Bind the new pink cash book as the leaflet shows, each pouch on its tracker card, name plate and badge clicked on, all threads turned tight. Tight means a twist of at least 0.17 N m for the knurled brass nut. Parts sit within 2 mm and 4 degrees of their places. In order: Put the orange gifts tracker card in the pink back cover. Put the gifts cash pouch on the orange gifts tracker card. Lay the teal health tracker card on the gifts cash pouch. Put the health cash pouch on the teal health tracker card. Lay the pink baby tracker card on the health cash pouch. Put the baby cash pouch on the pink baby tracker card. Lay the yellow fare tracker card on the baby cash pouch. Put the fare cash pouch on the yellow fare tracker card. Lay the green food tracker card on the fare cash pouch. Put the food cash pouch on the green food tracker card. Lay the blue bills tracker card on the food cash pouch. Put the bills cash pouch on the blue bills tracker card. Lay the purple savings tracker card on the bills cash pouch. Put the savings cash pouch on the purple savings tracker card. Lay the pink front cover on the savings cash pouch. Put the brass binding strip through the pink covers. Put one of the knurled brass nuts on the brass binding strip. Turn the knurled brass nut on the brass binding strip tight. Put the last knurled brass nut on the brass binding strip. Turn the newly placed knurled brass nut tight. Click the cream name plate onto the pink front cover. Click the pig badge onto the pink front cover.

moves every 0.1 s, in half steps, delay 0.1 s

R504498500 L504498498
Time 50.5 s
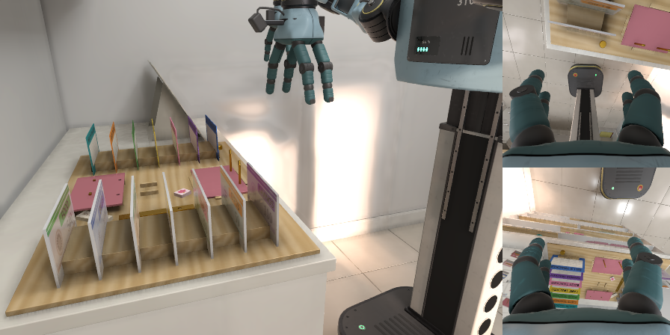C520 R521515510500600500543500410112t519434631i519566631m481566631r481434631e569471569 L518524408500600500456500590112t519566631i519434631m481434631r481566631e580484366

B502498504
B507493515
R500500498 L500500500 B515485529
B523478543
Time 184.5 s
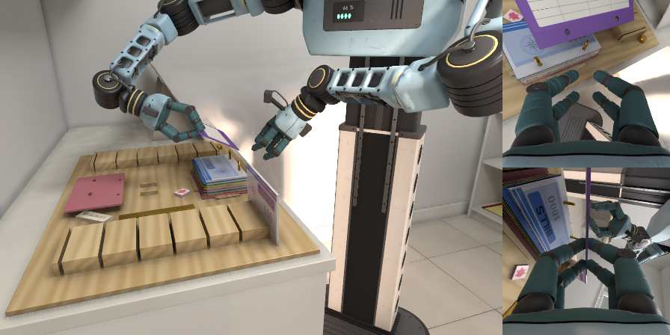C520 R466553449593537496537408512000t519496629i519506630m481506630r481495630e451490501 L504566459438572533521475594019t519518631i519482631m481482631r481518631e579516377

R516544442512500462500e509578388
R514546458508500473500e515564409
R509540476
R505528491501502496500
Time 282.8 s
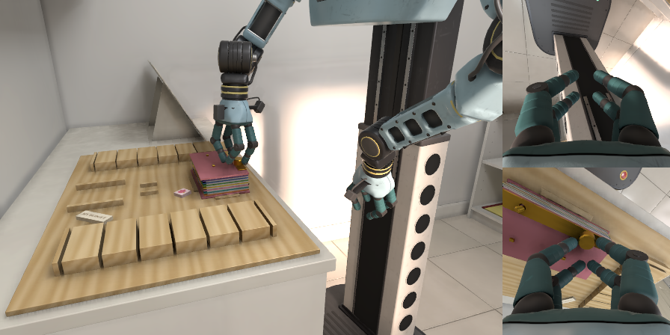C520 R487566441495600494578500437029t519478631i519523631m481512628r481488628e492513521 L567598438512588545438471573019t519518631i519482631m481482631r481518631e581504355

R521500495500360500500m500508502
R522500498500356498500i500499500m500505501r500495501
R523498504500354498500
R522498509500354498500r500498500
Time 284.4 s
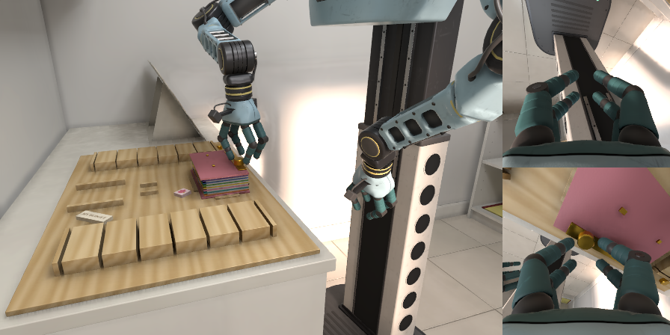C520 R492567448504600508418499557031t519476631i519524631m481523631r481477631e472492516 L567598438512588545438471573019t519518631i519482631m481482631r481518631e581504355

R480498503502354500500
R482498499502354500500
R483498495502354500500
R484500490500354500500
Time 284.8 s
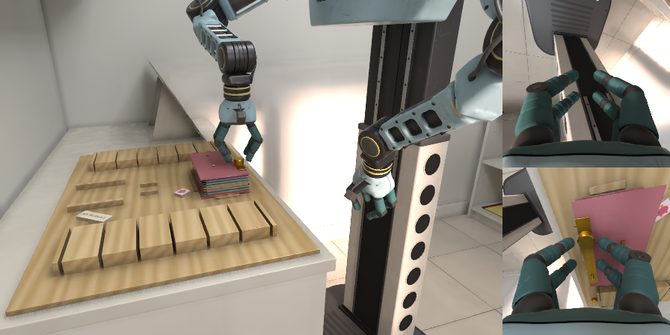C520 R488566449496600509406499466031t519476631i519524631m481523631r481477631e468485512 L567598438512588545438471573019t519518631i519482631m481482631r481518631e581504355

R486500486500354498500
R490500485500366498500
R494500487500388500500
R498502490500422500500
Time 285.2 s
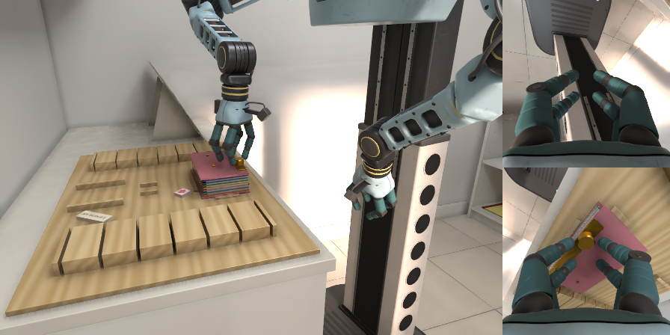C520 R485567447492600504452500412031t519476631i519524631m481523631r481477631e466481510 L567598438512588545438471573019t519518631i519482631m481482631r481518631e581504355

R499500496500456500500
hold
hold
hold
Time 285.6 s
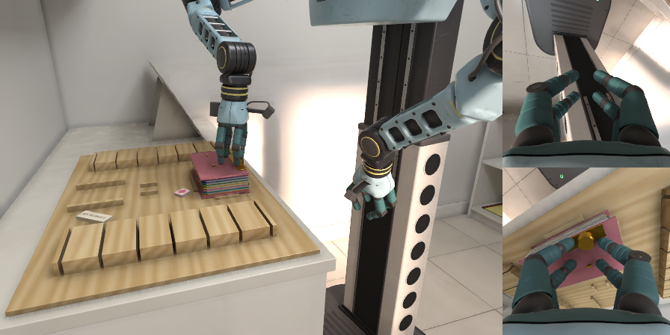C520 R485567445491600501485500401031t519476631i519524631m481523631r481477631e466479509 L567598438512588545438471573019t519518631i519482631m481482631r481518631e581504355

hold
R502500500500502500500t500504500i500495500m500496500r500504500
R502500502500508500500
R503500504500524500500t500504500r500504500
R503498508500544500500t500504500i500496500m500496500r500504500
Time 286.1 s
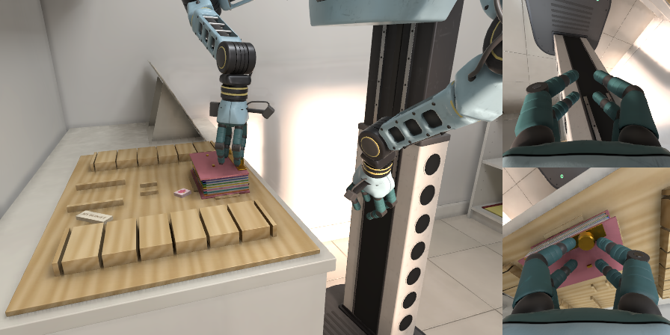C520 R485567445492600502483500401024t519480631i519520631m481520631r481480631e466479509 L567598438512588545438471573019t519518631i519482631m481482631r481518631e581504355

R506498513500580500500t500504500i500495500m500496500r500504500
R509500517500612500500t500499500i500501500r500504500
R513500518500636500500t500504498i500493497m500495498r500505498
R517500516500644500500t500509496i500485494m500489495r500511495
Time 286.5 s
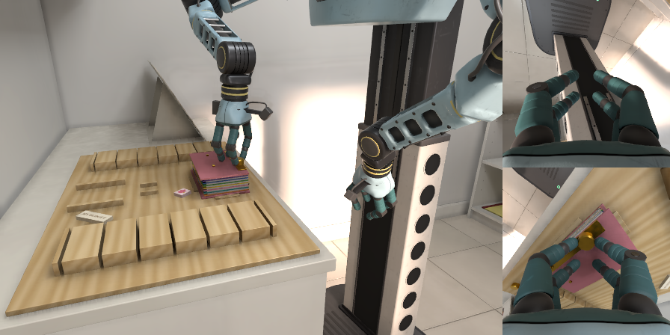C520 R486567447493600505440500420023t519481631i519520631m481516631r481484631e467483511 L567598438512588545438471573019t519518631i519482631m481482631r481518631e581504355

R520500511500648500500t500513495i500480492m500484493r500516493
R522500509500648500500
R523500504500648500500t500512496i500481493
R522500499500648500500m500494498
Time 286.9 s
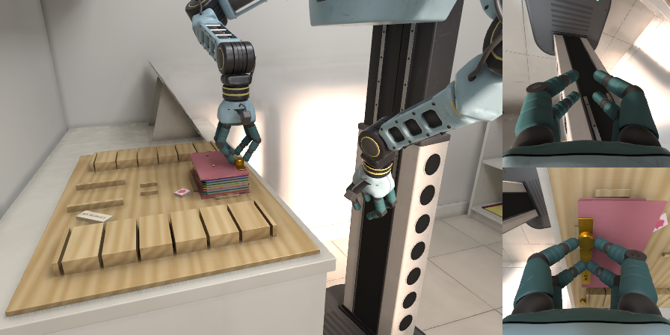C520 R489567449500600508400500492019t519483630i519518630m481506626r481494626e470488514 L567598438512588545438471573019t519518631i519482631m481482631r481518631e581504355

R521500495500648500500
R521500491500648500500
R516502487500648500500
R514502484500648500500t500510497i500483493m500496498r500504498
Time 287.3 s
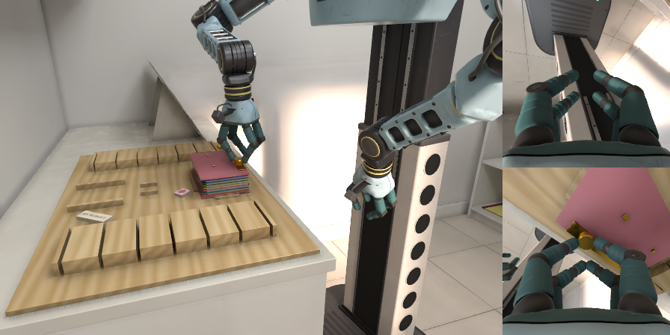C520 R492566448505600506422500562018t519483630i519517630m481506627r481494626e472493516 L567598438512588545438471573019t519518631i519482631m481482631r481518631e581504355

R509504482500648500500t500505499i500490497m500502501r500498501
R505504481500648500500t500502500i500494498m500505502r500495502
R501504480500648498500
R495504481500648498500
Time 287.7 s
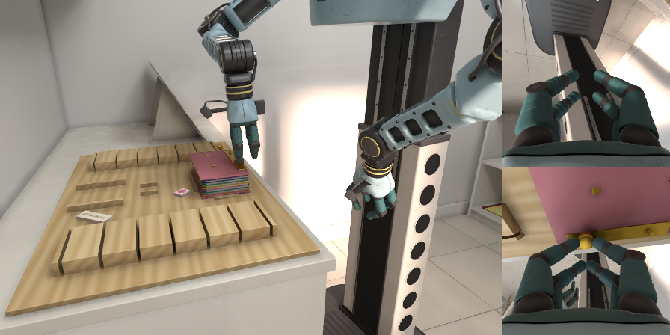C520 R494566445508600500495500600017t518483630i519517630m481508628r481492627e476498519 L567598438512588545438471573019t519518631i519482631m481482631r481518631e581504355

R491504481500648498500
R487504484500648500500
R484504488498648500500
R483502493498648500500t500504499
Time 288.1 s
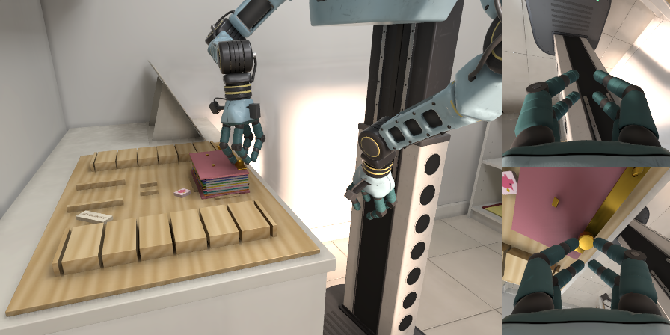C520 R492566441506600494572500569018t518483630i519517630m481511629r481489628e481504520 L567598438512588545438471573019t519518631i519482631m481482631r481518631e581504355

R481502495498648500500
R480504499500648500500
R478504503500650500500
R481504509500646500500
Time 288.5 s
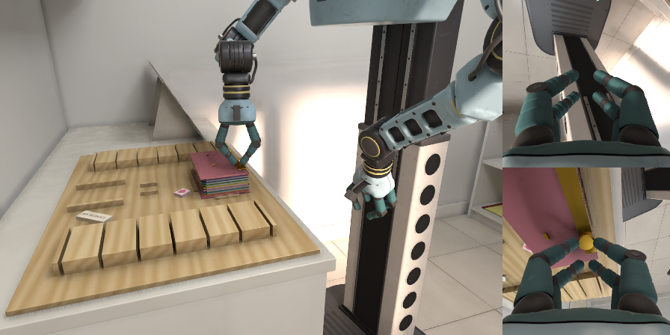C520 R489566440499600492598500481018t518483630i519517630m481511629r481489628e489511521 L567598438512588545438471573019t519518631i519482631m481482631r481518631e581504355

R485502510498626502500
R489502510498598502500
R493502507498560502500
hold
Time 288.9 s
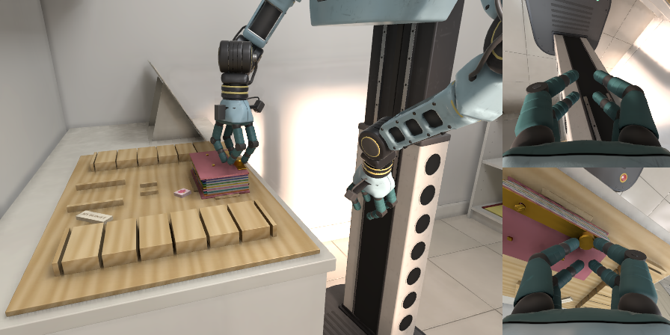C520 R486566442494600495563500423018t518483630i519518630m481511629r481489628e495515521 L567598438512588545438471573019t519518631i519482631m481482631r481518631e581504355

R498502502500510502500
hold
hold
hold
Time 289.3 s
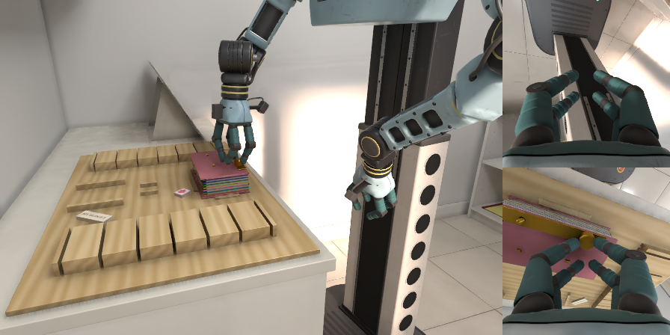C520 R486566442493600495556500417018t518483630i519518630m481511629r481489628e495515521 L567598438512588545438471573019t519518631i519482631m481482631r481518631e581504355

R500502500500492500500t500502500i500496499
R500500498500484500500t499500500i500499500
R504500497498466502500t500498500i500502500m500502500r500498500
R505500495498446502500t500496500i500504500m500505500r500495500
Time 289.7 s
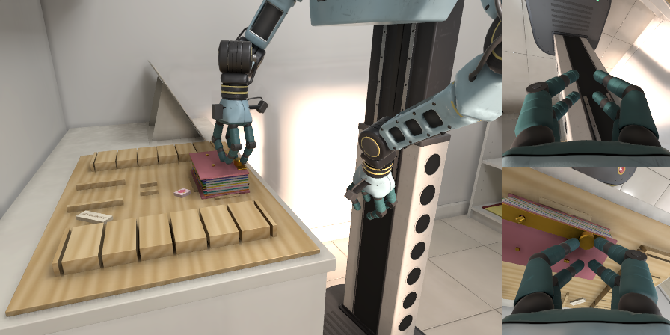C520 R486566442494600495560500420020t518483631i519519631m481511629r481489628e495515521 L567598438512588545438471573019t519518631i519482631m481482631r481518631e581504355

R511500492498412502500t500495500i500504500
R515500492500384500500t500497500
R519498493500364500500i500501500m500505501r500495501
R522498497500356500500t500499500m500506502r500494502
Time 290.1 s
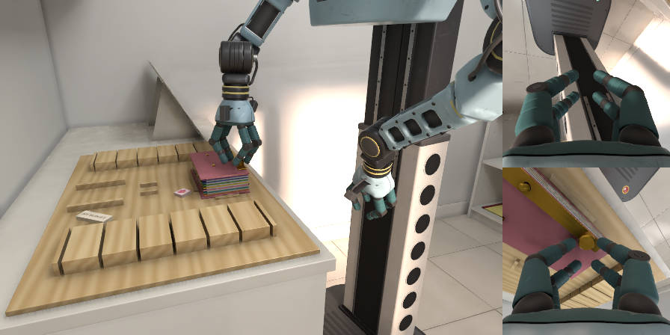C520 R488567440497600492595501469028t518478630i519523631m481516629r481484629e489511521 L567598438512588545438471573019t519518631i519482631m481482631r481518631e581504355

R522498500500354500500m500506502r500494502
R523500504500354500500i500501500m500505501r500495501
R522500509500354500500t501499501r500497501
R519500515500354500500r500498501
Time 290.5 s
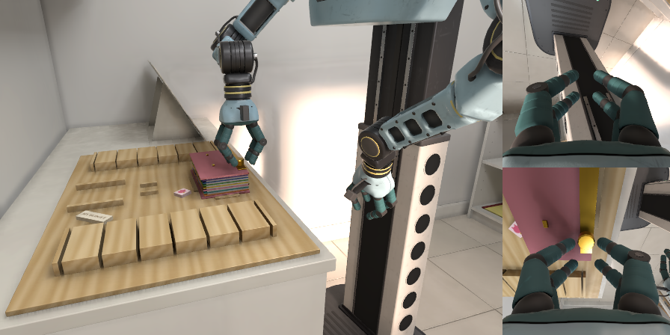C520 R491567440503600492591501541029t518477631i519523631m481521631r481479630e484507521 L567598438512588545438471573019t519518631i519482631m481482631r481518631e581504355

R515498518500354500500m500502500
R511498520500354500500
R507498521500354500500r500499500
R503500522500352500500
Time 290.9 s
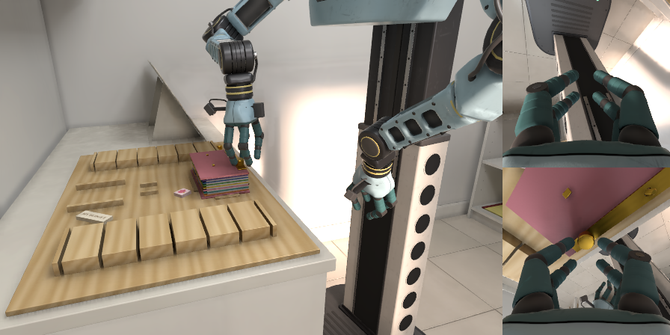C520 R494566444508600498520501598031t519477631i519523631m481524631r481477631e477500519 L567598438512588545438471573019t519518631i519482631m481482631r481518631e581504355

R500500522500352500500
R495500521500352500500
R491498520500354500500
R486498516500354500500
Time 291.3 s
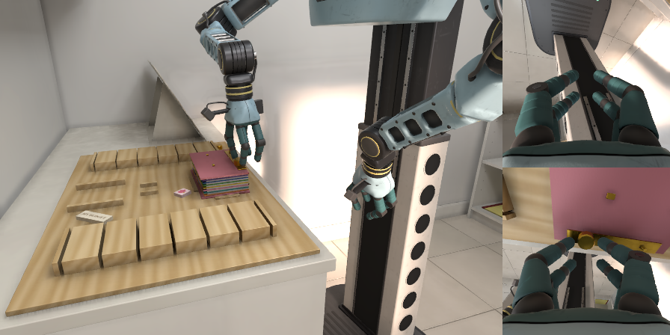C520 R493567447506600504439500579031t519477631i519524631m481524631r481476631e473494517 L567598438512588545438471573019t519518631i519482631m481482631r481518631e581504355

R484498513502354502500
R481500509502354502500
R481500505500354502500
R480498501500352500500
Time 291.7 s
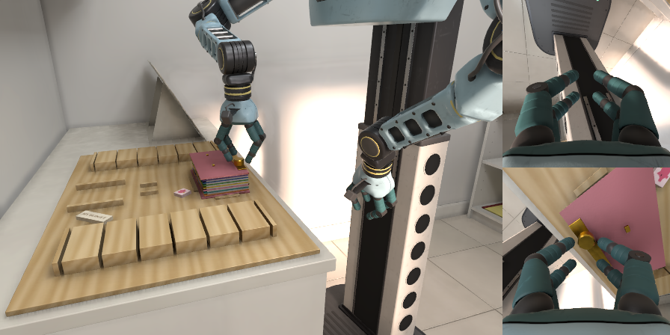C520 R490567449501600508402499518031t519477631i519524631m481524631r481476631e471490515 L567598438512588545438471573019t519518631i519482631m481482631r481518631e581504355

R481498497500352500500
R483498493500352500500
R484498488500354500500
R487498484500358502500
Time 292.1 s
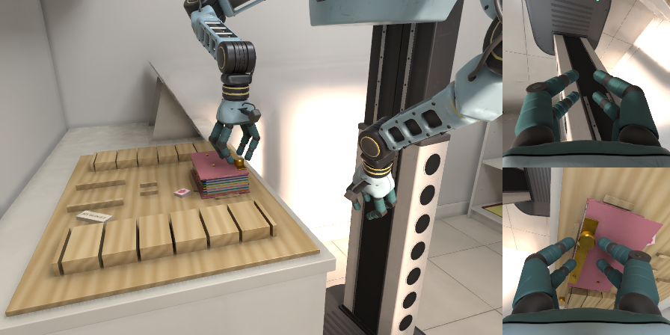C520 R486567448494600506429500430031t519477631i519524631m481524631r481476631e467483512 L567598438512588545438471573019t519518631i519482631m481482631r481518631e581504355

R492500485500378502500
R496502488500404502500
R499502494500440500500
R500500498500470500500
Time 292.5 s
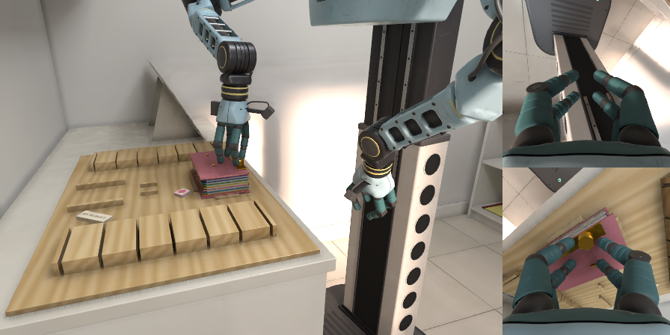C520 R485567446491600502478500402031t519477631i519524631m481524631r481476631e466479510 L567598438512588545438471573019t519518631i519482631m481482631r481518631e581504355

hold
hold
hold
R502500500500502500500t500506499i500496500m500496500r500505500
R502500502500508500500
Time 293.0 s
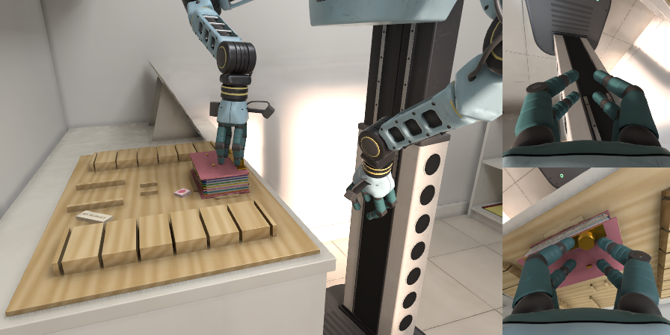C520 R485567445491600501486500401031t519477631i519524631m481524631r481476631e466479509 L567598438512588545438471573019t519518631i519482631m481482631r481518631e581504355

R503500504500524500500i500496500r500505500
R503498508500544500500t499500500i500496500m500496500r500505500
R506498511500580500500t500499500i500496500m500496500r500504500
R510500515500614500500i500501500
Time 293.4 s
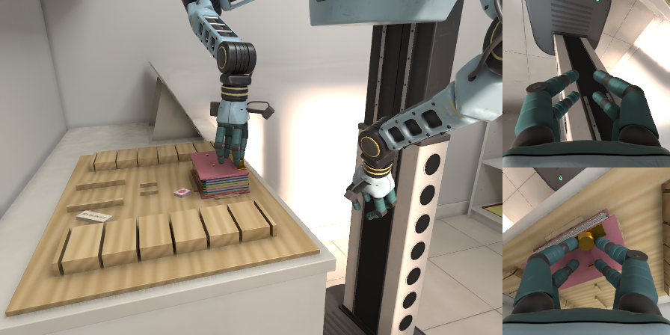C520 R485567446492600502475500403023t519481631i519520631m481520631r481482631e466479509 L567598438512588545438471573019t519518631i519482631m481482631r481518631e581504355

R513500518500636500500t500501500i500499500m500501500r500501500
R517500518500644500500t500506498i500492497m500494498r500507497
R518500513500646500500t500511496i500484494m500487495r500514494
R522500509500648500500t500513495i500480492m500482493r500518492
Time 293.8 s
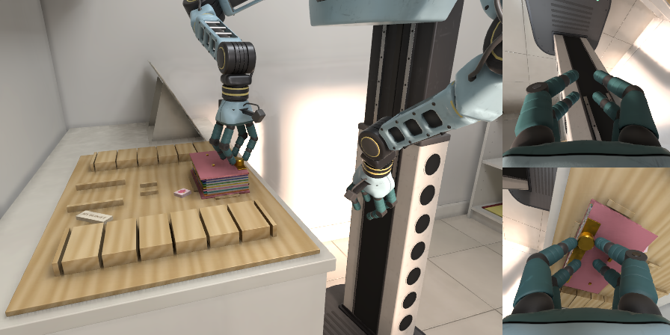C520 R487567448495600507418500442022t519481631i519519631m481517630r481485631e468484512 L567598438512588545438471573019t519518631i519482631m481482631r481518631e581504355

R523500504502648500500
R522502500502648500500t500510497i500483494m500494497r500506497
R521504495502648500500t500504500i500492498m500501501r500499501
R521504491500648500500t500501501i500495499m500504502r500497502
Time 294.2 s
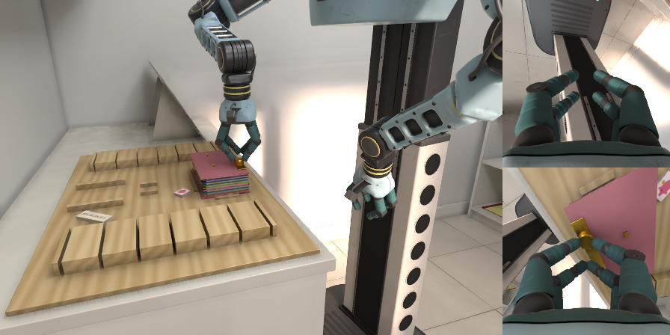C520 R490566449502600508403500523014t519485629i519515629m481507627r481495626e470490515 L567598438512588545438471573019t519518631i519482631m481482631r481518631e581504355

R518504487500648500500
R514506486500648500500
R511506482502650500500
R507506481502650500500
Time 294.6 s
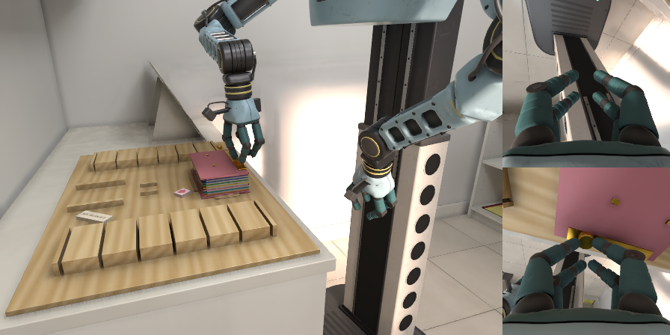C520 R493566446508600503463500593016t518484630i519516630m481511629r481493628e475497518 L567598438512588545438471573019t519518631i519482631m481482631r481518631e581504355

R501506480500648500500
R497506480500648500500
R493504483500648498500
R489504483500648498500
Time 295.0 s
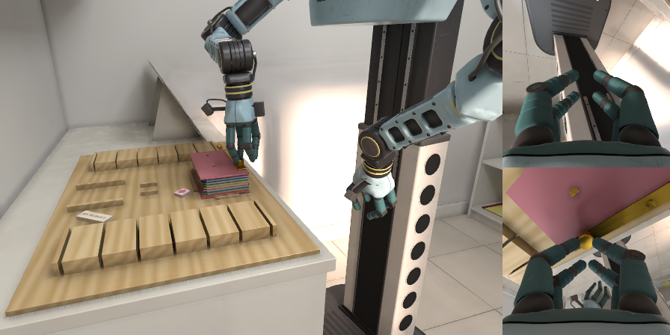C520 R493566443507600498537500593016t518484630i519516630m481511629r481492628e478501519 L567598438512588545438471573019t519518631i519482631m481482631r481518631e581504355

R486504486500648500500
R482504491500648500500
R481504495498648500500
R480504499498648500500
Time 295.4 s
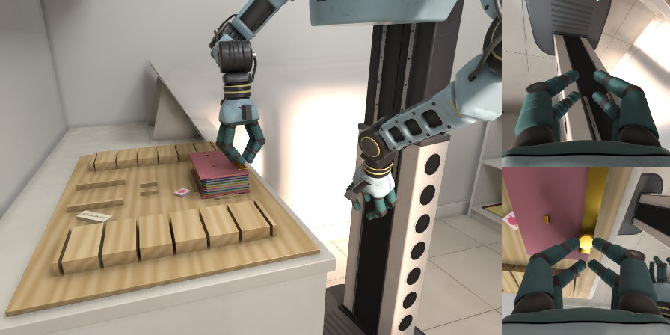C520 R491566440503600493594499533016t518484630i519516630m481511629r481492628e484506520 L567598438512588545438471573019t519518631i519482631m481482631r481518631e581504355

R480504503498648502500
R481504509500646502500
R483504511500626502500
R487504510498598502500
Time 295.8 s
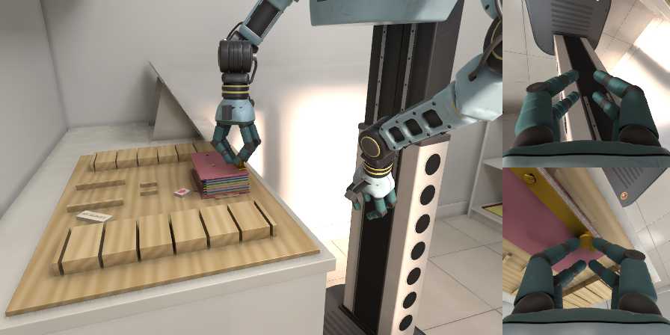C520 R487566441496600493587500451016t518484630i519516630m481511629r481492628e490512521 L567598438512588545438471573019t519518631i519482631m481482631r481518631e581504355

R493504507498560502500
hold
hold
hold
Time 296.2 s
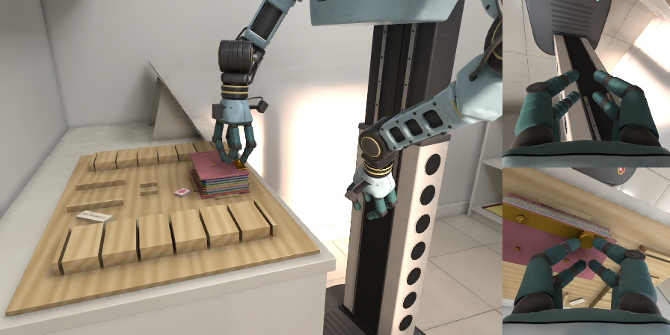C520 R486566442493600495558500419016t518484630i519516630m481511629r481492628e495515521 L567598438512588545438471573019t519518631i519482631m481482631r481518631e581504355

R498504500500500500500
hold
hold
hold
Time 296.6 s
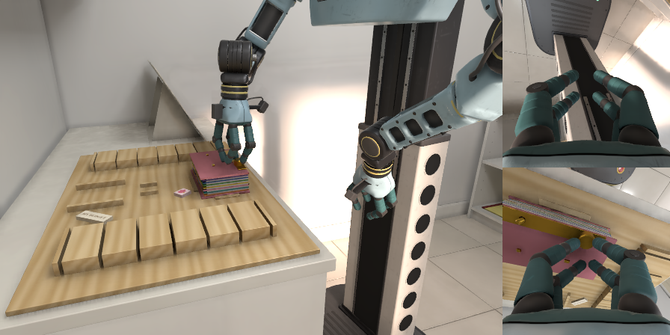C520 R486566442494600496557500418016t518484630i519516630m481511629r481492628e495515521 L567598438512588545438471573019t519518631i519482631m481482631r481518631e581504355

R500502500498492502500t500501500i500497499
R500502500498484502500t499500500i500499500
R502502498498468502500t500498500i500502500m500502500r500498500
R505502493498446502500t500495500i500504500m500505500r500495500
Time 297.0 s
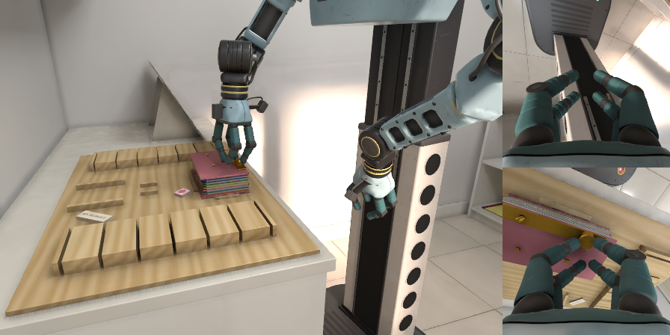C520 R486566442494600495560500420017t518484630i519518630m481511629r481492628e495515521 L567598438512588545438471573019t519518631i519482631m481482631r481518631e581504355

R511502490500412502500t500493500i500506500m500509501r500489501
R517500491500384502500t500493501i500507501m500509502r500488502
R519498493500364500500t500497501m500508502r500490502
R522498497500356500500i500501500r500493501
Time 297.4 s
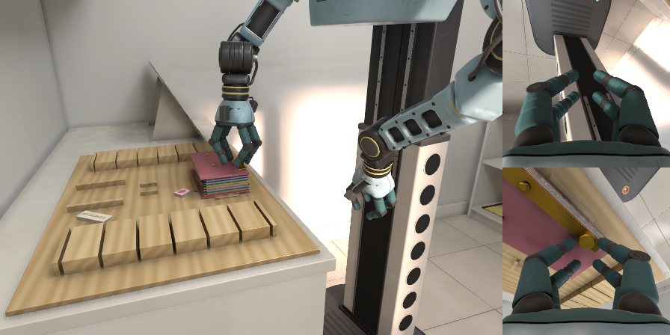C520 R488567440497600492595501469032t518476631i519524631m481520630r481481630e489511521 L567598438512588545438471573019t519518631i519482631m481482631r481518631e581504355

R523498502500354500500i500499500r500496501
R523500506500354500500m500502500r500497501
R522498509500354500500
R518500513500354502500m500501500
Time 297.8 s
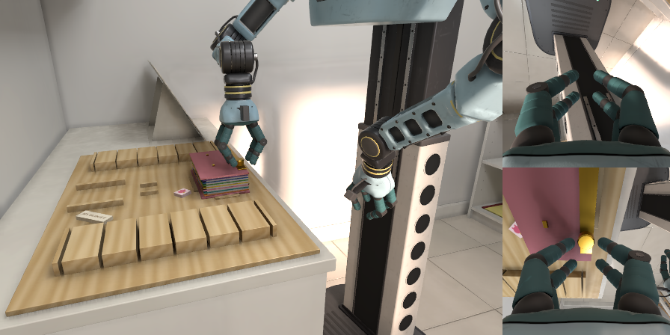C520 R492567441503600493586501550030t518477631i519524631m481523631r481477631e482505520 L567598438512588545438471573019t519518631i519482631m481482631r481518631e581504355

R515498518500352502500
R511500520500352502500
R507498521502352500500
R503500522502354500500
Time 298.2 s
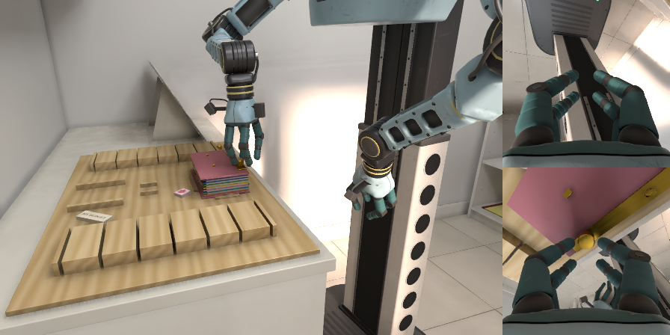C520 R494567444506600498519501598030t518477631i519523631m481523631r481477631e477499519 L567598438512588545438471573019t519518631i519482631m481482631r481518631e581504355

R500500522502354500500
R496500523500354502500
R491498520500354502500
R486498516500354502500
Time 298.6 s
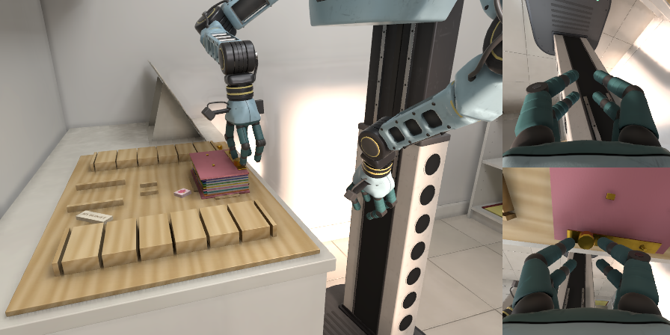C520 R493567447505600504439500579030t518477631i519523631m481523631r481477631e473494518 L567598438512588545438471573019t519518631i519482631m481482631r481518631e581504355

R484498513502354502500
R481500509502352502500
R479500505502352500500
R480500501502354500500
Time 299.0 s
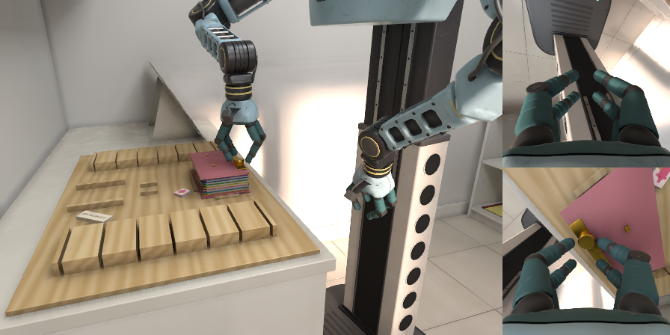C520 R490567449500600507402499517030t518477631i519523631m481523631r481477631e470489516 L567598438512588545438471573019t519518631i519482631m481482631r481518631e581504355

R479498497502354500500
R482498491500354502500
R484498488500352502500
R490498485500356502500
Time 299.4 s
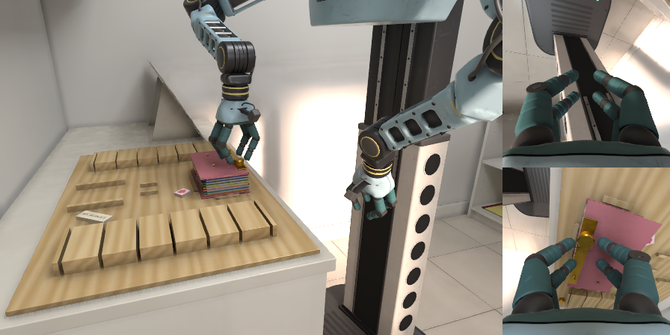C520 R486567448495600505422499438030t518477631i519523631m481523631r481477631e468484513 L567598438512588545438471573019t519518631i519482631m481482631r481518631e581504355

R492500485502376502500
R496502488502404500500
R499502492500440500500
hold
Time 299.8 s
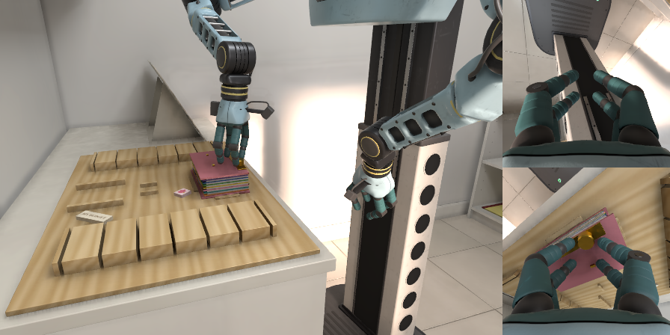C520 R485567445492600501482500402030t518477631i519523631m481523631r481477631e466478509 L567598438512588545438471573019t519518631i519482631m481482631r481518631e581504355

hold
hold
hold
R500498502500504500500t500505500i500495500m500496500r500505500
R501498504500508500500
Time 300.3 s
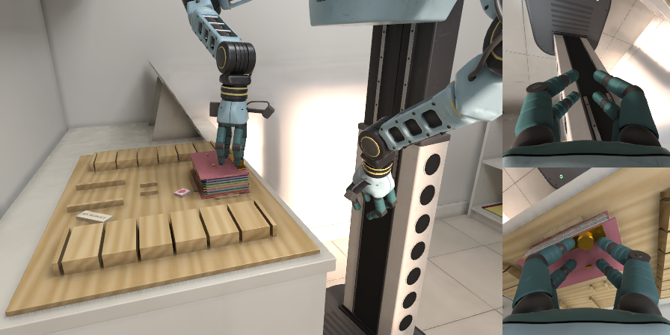C520 R485567445492600500486499401030t518477631i519523631m481523631r481477631e466478509 L567598438512588545438471573019t519518631i519482631m481482631r481518631e581504355

R501498506500524500500t500505500m500496500r500505500
R504498510500546500500i500495500m500496500r500505500
R506500513500584500500t501500500i500500501m500496500r500504500
R511500517500616500500t500503499i500496499m500497499r500503499
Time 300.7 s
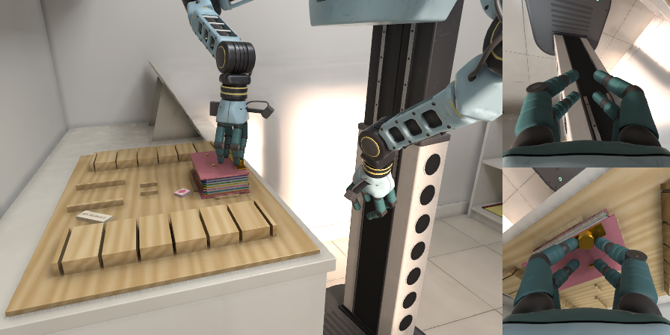C520 R485567446492600502470499405022t518481632i519519631m481518631r481483631e466479510 L567598438512588545438471573019t519518631i519482631m481482631r481518631e581504355

R515500518500640500500t500508497i500489496m500491497r500509496
R519500515500650500500t500513495i500481492m500485494r500516493
R520500513500652500500t500513495i500480492m500484494r500516493
R522500509500654500500t500510497i500484494m500492497r500508497
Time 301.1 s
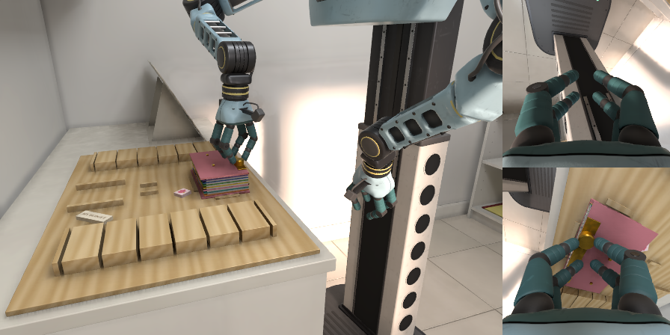C520 R487567448495600506417499445018t518484630i519517631m481511629r481490628e468484512 L567598438512588545438471573019t519518631i519482631m481482631r481518631e581504355

R523502502502654500500t500504499i500493498m500503501r500497501
R522504499502654500500t500503500i500495499m500504502r500496502
R521506493502654500500
R518506489500654500500
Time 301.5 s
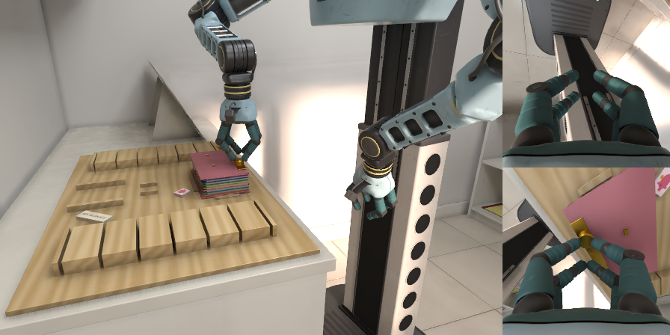C520 R491566449502600508404499529013t518485630i519515630m481509628r481493627e470490515 L567598438512588545438471573019t519518631i519482631m481482631r481518631e581504355

R516506485500654500500
R512504484500654500500
R507504483502652498500
R501504482502652498500
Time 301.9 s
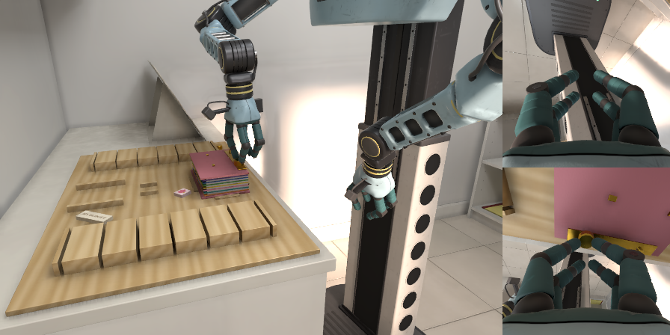C520 R493566446507600503462499593014t518485630i519515630m481510629r481491628e474496517 L567598438512588545438471573019t519518631i519482631m481482631r481518631e581504355

R497506480500654498500
R493506483500650500500
R492504485500630500500
R492504491500602500500
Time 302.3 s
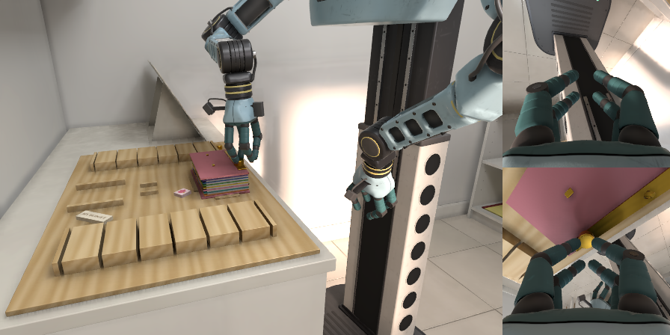C520 R493566442507600496555499583014t518485630i519515630m481510629r481491629e480502520 L567598438512588545438471573019t519518631i519482631m481482631r481518631e581504355

R495506495500564500500
hold
hold
R500504502
